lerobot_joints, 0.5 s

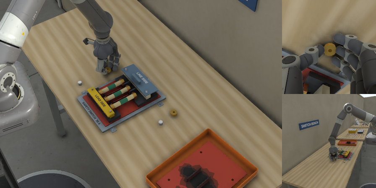R joints -36 52 -8 103 7 29 -29, 522 260 885, 0 0 -100, 78 63 0, 24, tips 0 -22 175, 30 18 177, 0 25 179, -30 18 177. Torso joints 909. Base. Camera 136 -1093 2293, 25 61 -75, 91 -42 -4
{"j1.pos": -35.6, "j2.pos": 52.4, "j3.pos": -7.8, "j4.pos": 103.3, "j5.pos": 7.0, "j6.pos": 29.4, "j7.pos": -28.9, "grip.pos": 16, "thumb_x.pos": 0.0, "thumb_y.pos": -22.4, "thumb_z.pos": 175.0, "index_x.pos": 30.3, "index_y.pos": 17.9, "index_z.pos": 176.6, "middle_x.pos": 0.0, "middle_y.pos": 24.9, "middle_z.pos": 178.7, "ring_x.pos": -30.3, "ring_y.pos": 17.6, "ring_z.pos": 176.7, "t1.pos": 909.3, "forward.pos": 0.0, "left.pos": 0.0, "turn_left.pos": 0.0}

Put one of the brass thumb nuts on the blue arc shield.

{"j1.pos": -33.9, "j2.pos": 45.7, "j3.pos": -6.8, "j4.pos": 105.2, "j5.pos": 1.0, "j6.pos": 34.4, "j7.pos": -36.5, "grip.pos": 6, "thumb_x.pos": 0.0, "thumb_y.pos": -15.9, "thumb_z.pos": 172.9, "index_x.pos": 30.3, "index_y.pos": 17.5, "index_z.pos": 176.7, "middle_x.pos": 0.0, "middle_y.pos": 15.5, "middle_z.pos": 175.6, "ring_x.pos": -30.3, "ring_y.pos": 17.3, "ring_z.pos": 176.8, "t1.pos": 909.3, "forward.pos": 0.0, "left.pos": 0.0, "turn_left.pos": 0.0}
